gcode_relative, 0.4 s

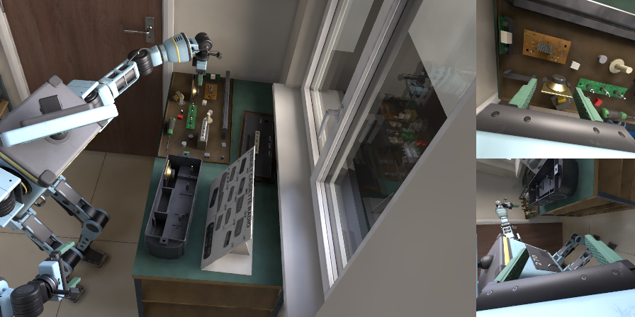R 397 -322 233, -6 85 -53, 36 -47 -80, 110. L 308 815 127, 0 0 -100, 35 -94 0, 72. Base. Camera 943 -758 1461, -15 65 -75, 92 36 13

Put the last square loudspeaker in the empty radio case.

T2 G91 G1 X-5.3 Y-14.1 Z-20.9 A0.0 B0.0 C0.0 S56.0
